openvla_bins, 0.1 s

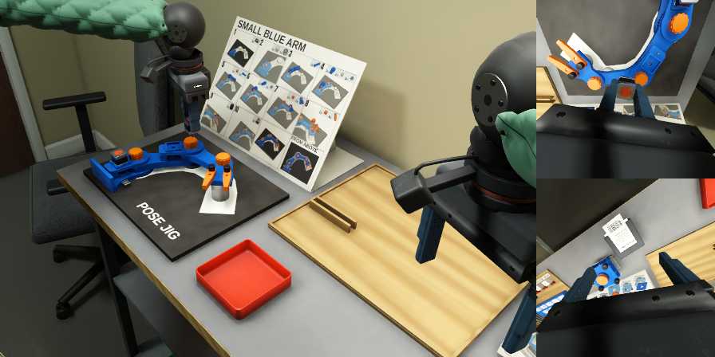R 193 108 477, -1 82 58, -42 -53 74, 110. L -164 -121 1061, 0 82 58, -48 -51 71, 27. Base. Camera 663, 1 -81 -58

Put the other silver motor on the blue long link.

128 128 128 128 128 128 255 116 126 135 128 143 138 1 128 128 128
